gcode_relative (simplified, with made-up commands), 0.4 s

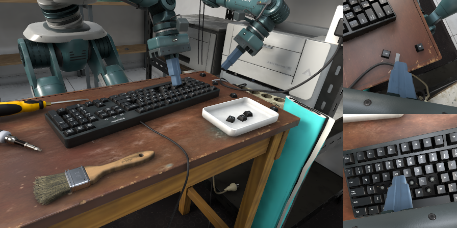R 464 79 43, 39 1 -92, 2 -100 0, 0. L 469 290 55, -36 -43 -83, -76 65 0, 0. Base. Camera 921 -359 289, -64 60 -49, 65 75 7

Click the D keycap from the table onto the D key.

T1 G91 G1 X-0.2 Y0.0 Z-7.8 A0.0 B0.0 C-1.5 S0.0
T2 G91 G1 X0.0 Y0.0 Z0.0 A0.0 B0.0 C0.0 S0.3
